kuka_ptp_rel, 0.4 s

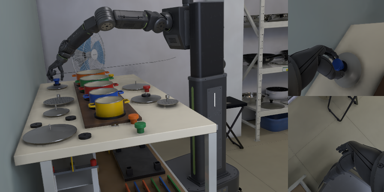R joints 7 22 -58 24 132 -12 26, 276 -276 442, 27 72 -64, 10 -68 -73, 81, tips 13 -10 103, 18 89 104, 3 90 105, -11 90 102, -24 88 86. L joints 25 100 -60 75 79 -31 48, 353 730 904, -2 -1 -100, -60 -80 2, 42, tips 13 -12 104, 20 -66 105, 5 -67 105, -8 -34 52, -18 -34 47. Torso joints 729. Base. Camera -1333 1123 1177, 84 -48 -24, -51 -86 -6

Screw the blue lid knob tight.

R: PTP_REL {A1 0.01, A2 -0.08, A3 0.11, A4 -0.13, A5 0.02, A6 -0.05, A7 -0.14}
L: PTP_REL {A1 4.63, A2 -11.64, A3 10.68, A4 -6.07, A5 -14.74, A6 -34.85, A7 30.57}
L: GRIP(32.9)
L: SET_thumb({thumb_x -0.7, thumb_y -5.2, thumb_z 0.0})
L: SET_index({index_x 0.0, index_y 5.2, index_z 0.0})
L: SET_middle({middle_x 0.6, middle_y 7.1, middle_z 0.0})
L: SET_ring({ring_x 0.0, ring_y 0.6, ring_z 2.6})
L: SET_little({little_x 0.3, little_y 0.1, little_z 1.5})
